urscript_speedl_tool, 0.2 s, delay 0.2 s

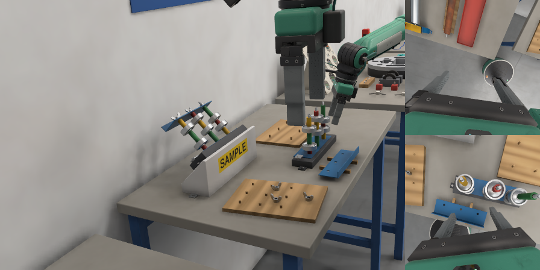R 393 457 1401, -28 96 5, 16 0 99, 81. L 122 158 556, 0 100 0, 43 0 90, 110. Base. Camera 611, -3 32 95, 99 10 0

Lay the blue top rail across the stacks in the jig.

speedl(in_tool([0.022, -0.089, 0.122, 0.13, -0.39, -1.94]), a=5) # right
rq_move(66) # right
speedl(in_tool([0.001, -0.005, 0.002, 0.00, 0.00, 0.00]), a=5) # left
rq_move(0) # left
set_base([0.000, 0.000, 0.00])
